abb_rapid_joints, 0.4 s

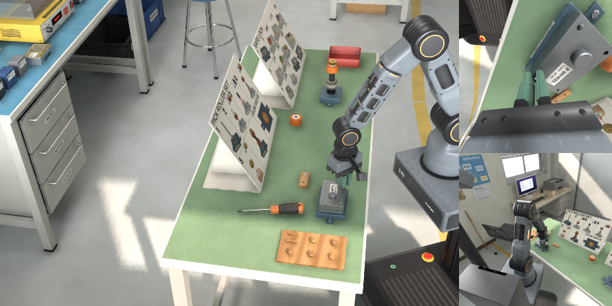R joints 8 18 132 0 30 -112, 384 -46 886, -1 0 -100, 97 25 -1, 8. Torso joints 500. Base. Camera 1055 1266 2142, -19 -77 -61, -96 28 -5
MoveAbsJ [8.0,18.3,132.4,-0.3,29.8,-112.5], vmax, fine, tool0;
g_MoveTo 7.6;
Set_torso [500.5];
Set_base [0.0,0.0,0.0];

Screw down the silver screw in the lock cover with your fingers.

MoveAbsJ [8.2,18.3,132.4,-0.2,29.6,-60.3], vmax, fine, tool0;
g_MoveTo 0.0;
Set_base [0.2,0.0,0.0];
